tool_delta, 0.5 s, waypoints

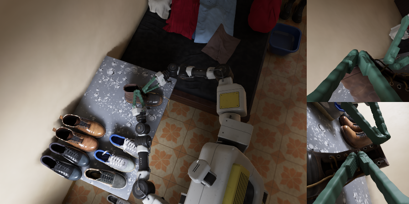R -112 1410 662, -80 6 -60, -24 -95 22, 0. L -158 1352 625, -17 -8 98, 69 70 18, 0. Camera 1540, -3 93 38, 100 4 0

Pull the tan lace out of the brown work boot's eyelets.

R485494485500500500501 L491507500499498500501
